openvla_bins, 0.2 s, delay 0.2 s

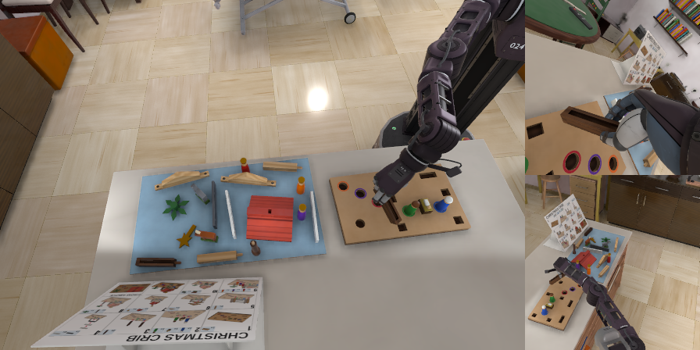R 321 56 757, 4 45 89, -80 55 -24, 17, tips 13 24 104, 19 53 105, 6 54 105, -9 35 47, -17 33 45. Base. Camera 1597, -7 -48 -87

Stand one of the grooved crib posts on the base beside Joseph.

135 130 125 140 104 113 7 128 128 128 128 128 128 128 128 128 128 128 128 128 128 128 128 128 128
